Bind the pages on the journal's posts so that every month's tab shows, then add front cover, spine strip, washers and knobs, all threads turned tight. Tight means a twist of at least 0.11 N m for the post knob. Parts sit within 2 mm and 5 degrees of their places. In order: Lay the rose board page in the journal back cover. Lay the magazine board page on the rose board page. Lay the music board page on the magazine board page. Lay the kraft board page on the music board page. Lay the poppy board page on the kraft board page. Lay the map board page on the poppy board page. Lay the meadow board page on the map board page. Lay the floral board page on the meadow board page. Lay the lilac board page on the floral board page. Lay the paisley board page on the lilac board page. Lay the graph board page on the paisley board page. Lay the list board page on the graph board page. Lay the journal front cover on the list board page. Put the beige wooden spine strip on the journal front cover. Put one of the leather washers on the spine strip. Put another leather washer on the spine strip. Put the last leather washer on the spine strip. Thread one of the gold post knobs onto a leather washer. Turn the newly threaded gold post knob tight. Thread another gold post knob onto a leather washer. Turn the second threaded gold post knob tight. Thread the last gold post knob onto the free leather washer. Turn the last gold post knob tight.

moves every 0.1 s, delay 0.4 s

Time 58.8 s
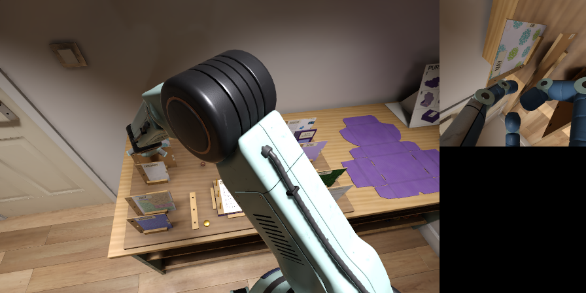C552 R434651369470579553498555417009t500500647i516509608m484509609e501542295 E491552

Rt500486503
Rt500485502
Rt500486501
Rt500488500
Rt500494499
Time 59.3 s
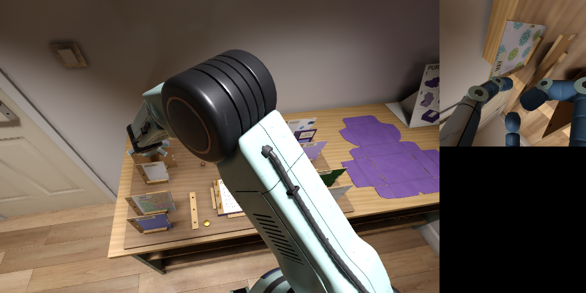C552 R434651369470579553498555417016t500489649i516509608m484509609e502542295 E491552

Rt500500498
Rt500503498
Rt500504497
Rt500504497
Rt500504497
